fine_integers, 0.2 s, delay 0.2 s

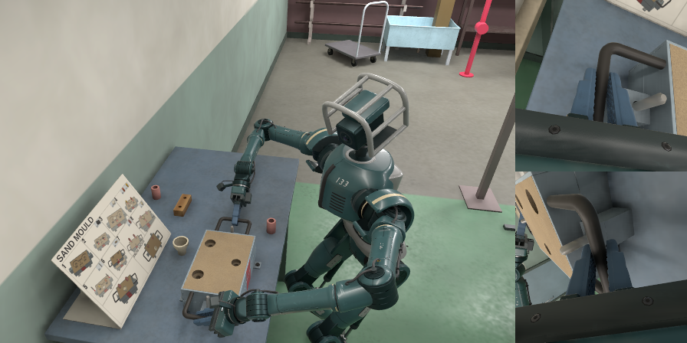R 451 -94 86, 36 71 -60, -27 -54 -80, 14. L 650 280 89, 68 -46 -57, -46 -87 17, 14. Base. Camera 707 1007 1067, -25 -79 -56, -96 29 1
45125,-9422,8576,-21701,5213,-2631,1369,64952,28032,8934,24513,-4907,12069,1384,0,0,0

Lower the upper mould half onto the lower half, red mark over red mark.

45003,-9351,8676,-21700,5213,-2631,3069,64793,28066,9068,24513,-4907,12069,3084,10,-4,-4
